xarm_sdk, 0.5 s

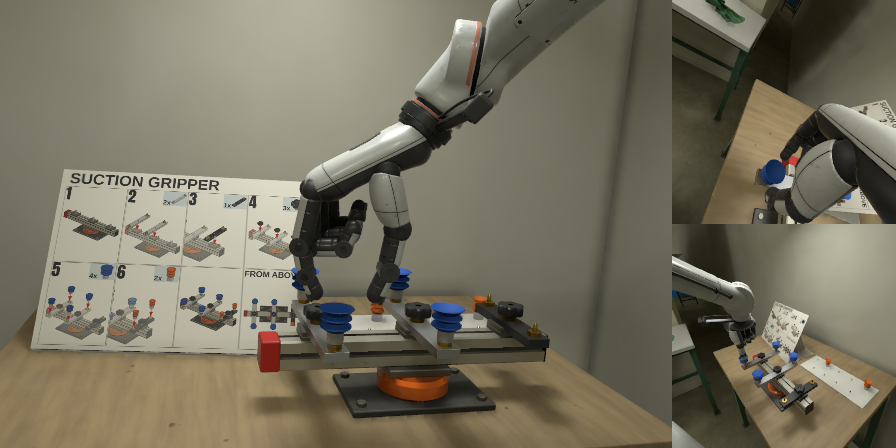R 484 79 184, -2 -1 -100, 64 77 -2, 29, tips 21 32 176, 21 102 178, 9 61 104, -14 58 93, -30 56 83. Base. Camera -34 497 363, 78 -60 -16, -60 -80 6
arm.set_servo_cartesian([483.9, 79.1, 184.1, -179.0, -0.4, 140.4])
arm.set_gripper_position(180)
arm.move_thumb(20.9, 31.5, 176.5)
arm.move_index(21.1, 101.8, 178.4)
arm.move_middle(9.0, 61.5, 104.3)
arm.move_ring(-14.0, 57.6, 92.9)
arm.move_little(-30.4, 56.1, 82.8)
base.move(0.0, 0.0, 0.0)

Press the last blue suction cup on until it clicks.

arm.set_servo_cartesian([467.1, 58.6, 171.3, -179.8, -0.4, 140.5])
arm.set_gripper_position(178)
arm.move_thumb(21.0, 31.4, 176.5)
arm.move_index(21.0, 101.0, 178.4)
arm.move_middle(9.1, 61.6, 105.8)
arm.move_ring(-14.0, 57.6, 93.3)
arm.move_little(-30.4, 55.1, 84.5)
base.move(0.1, 0.1, 0.0)
